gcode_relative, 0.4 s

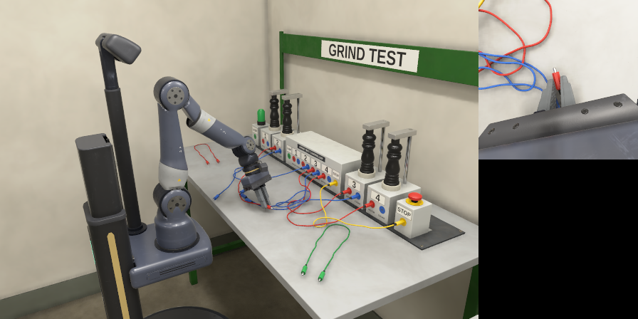R 382 -87 880, 17 -39 -91, -92 -40 0, 11. Base. Camera -242 -1256 1581, 38 85 -37, 90 -43 -5

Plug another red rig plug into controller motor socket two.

G91 G1 X1.0 Y27.3 Z85.6 A0.0 B-0.1 C12.5 S0.0
